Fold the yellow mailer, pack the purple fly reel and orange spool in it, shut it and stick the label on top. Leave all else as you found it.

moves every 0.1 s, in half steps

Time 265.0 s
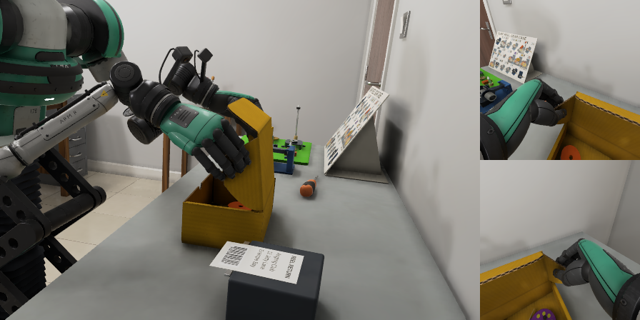C515 R501541412566570526551483416000t516540624i522554626m504552625r487548621l473550610e391555387 L513542469552571452421518441000t515460624i520445625m503449626r488452621l473450609e435555544

R493510532503532497500 L482510476494466500500t500487495i500508497m501506497r500501499
R493512529500520497500t500513495r501499500 L483512480497480497500
R492516525499508493500 L483514483499494493500
R493518522499500493500 L484516485499500493500e492504506
R490522522498496491500 L481520484499502490500t498489495m501504498
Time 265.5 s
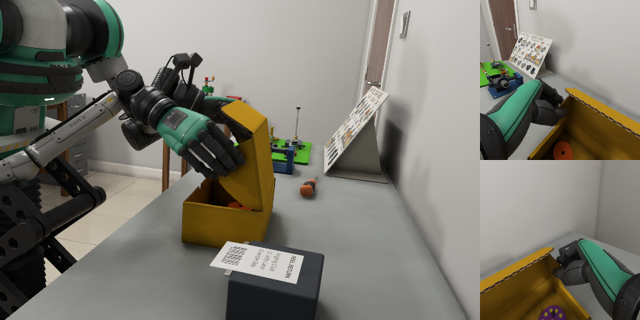C515 R499543417574565515535481408000t518540624i522557627m504551625r488546621l473550610e390559395 L509544466564566459434519428000t517459624i521443626m504450625r488453620l473450609e433557537

R480534517494494481500t497512496i498486495r499501500 L475532492497504481500
R468548514492494472500e420502474 L465546499497508471500
R471552512492490475500 L467550502498512473500t496489496
R481548508492486481500 L479544500500514479500
R487544506493484485500 L486542499503514482500
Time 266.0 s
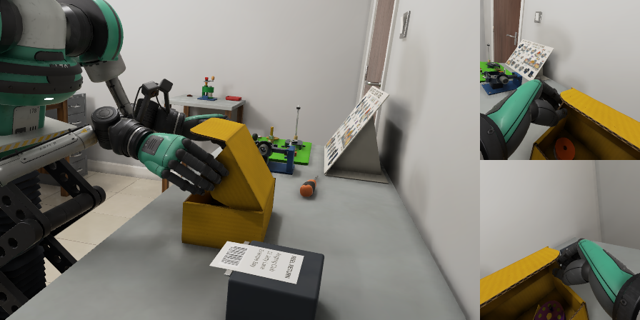C515 R492550419586549515534468412000t517540624i521558627m504550625r487547621l473550610e374559389 L502551467574549454436532430000t517460624i521442626m504450625r488453621l473450609e425558549

R488544505491486487500t496512495m501500499 L487542498504514483500
R493540504491486489500 L493538498504514486500t495487495m500502499
R497538503491486492500 L497536497505514488500
R498536501491486492500m500498499 L499534496507514489500e505488527
R498534501493488495500 L502530496506512492500
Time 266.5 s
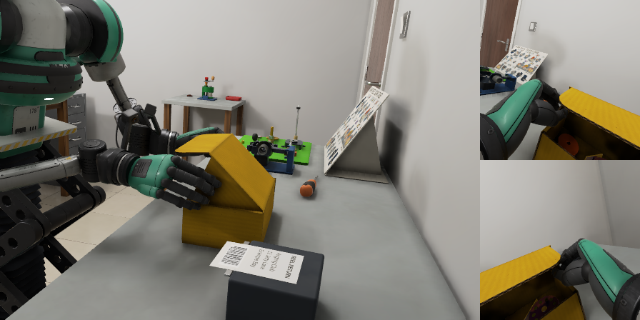C515 R489556419590538520537456418001t519539624i521560628m505551624r487547621l473550610e366556385 L499557468577538448436544437001t518461624i521440627m504449625r488453621l473450609e422556557

R507512499498494507500t493513495 L509510495505506506500
R516486497506502519500 L516484494502500521500t493487495
R520470496509506526500 L520468493501496528500
R517466499509504526500t495511497i500488496m500499500e543500498 L517464496501494526500t495490497i500510497m500502500
R508476501506500516500t499503499i500496499m500500501 L507474499501498517500t499496499i500503499m500501500
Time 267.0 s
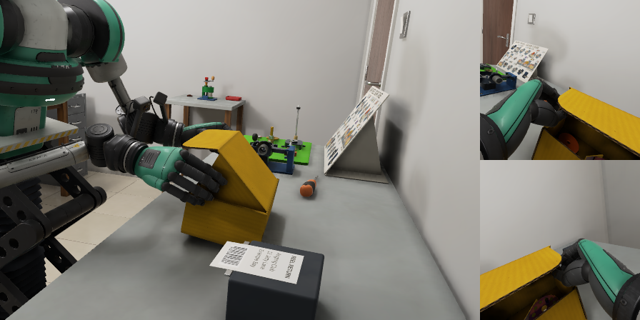C515 R492553418585549519539465415001t517538625i521559627m504550623r487547621l473550610e371557386 L502554467573548451433535435001t517462624i521441626m504450625r488453621l473450609e425557553

R501488502501498507500t501499500i500501500m500501500l500501500 Lt501500500i500499500m500499500l500499500
Rt501499500i500502500m500502500r500502500l500502500 Lt501501500i500498500m500498500r500498500l500498500
R500500500t500498500i500503500m500503500r500503500l500503500 Lt500502500i500498500m500497500r500497500l500497500
Rt500497500i500503500m500503500r500504500l500503500 Lt499503500i500497500m500497500r500496500l500497500
Rt499493500i500506499m500507500r500508500l499507500 L500502497500500500500t499506500i500495500m500493500r500492500l499493500
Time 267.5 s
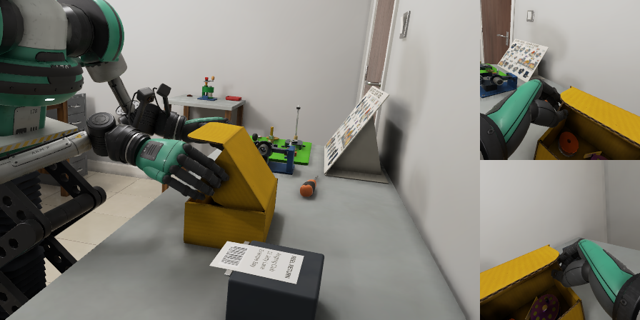C515 R492552419584551519540467415007t519536625i520563628m504553624r487550620l473552609e373557386 L502552467571551451431533435007t518464624i521437627m504447626r488450620l473448609e425557553

Rt498493500i500506498m500509501r500513501l500509500 Lt498507500i500495499m500490500r500492500l500488500
Rt497496500i500502498m500509501r500512501l499511500 L500500500t498504500i500498499r500491501l500491500
Ri500498499l499509500 Li500501499r500492501l500493500
Rl500505500 Lt499500500i500503500m500498500r500494501l500496500
Li500503500
